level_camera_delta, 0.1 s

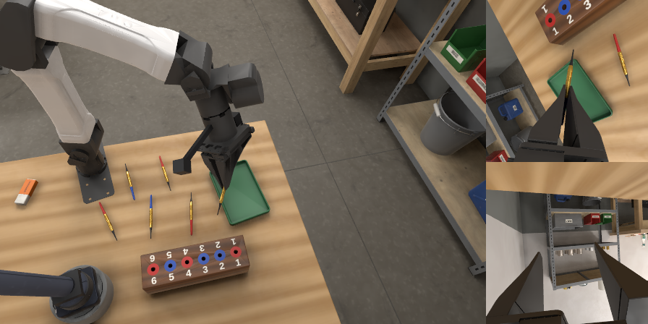R 184 567 -24, 74 47 48, -59 12 80, 75. L -4 561 303, 31 88 -36, -78 46 43, 6. Camera 677, 5 84 53, 100 -6 0

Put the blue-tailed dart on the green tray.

R500500500 L507512520491479516498
